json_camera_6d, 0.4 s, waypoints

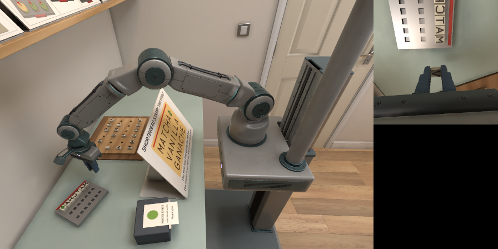R -385 180 795, 2 77 64, -94 -21 28, 19. Base. Camera 710, -3 -77 -64
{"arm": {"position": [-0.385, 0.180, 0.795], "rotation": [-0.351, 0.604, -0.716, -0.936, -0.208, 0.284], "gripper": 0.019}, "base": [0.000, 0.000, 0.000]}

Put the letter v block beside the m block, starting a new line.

{"arm": {"position": [-0.385, 0.231, 0.757], "rotation": [-0.410, 0.588, -0.697, -0.912, -0.244, 0.330], "gripper": 0.009}, "base": [0.000, 0.000, 0.000]}
